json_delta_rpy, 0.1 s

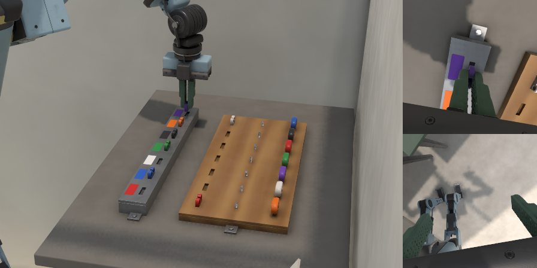R 331 -320 332, 0 0 -100, 0 -100 0, 110. L 213 583 61, -1 0 -100, 83 55 0, 7. Base. Camera 1327 -462 720, -64 63 -44, 70 72 1

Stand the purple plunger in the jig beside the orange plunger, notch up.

{"left": {"position": {"x": 0.4, "y": 0.4, "z": -0.6}, "grip": 0.00}}
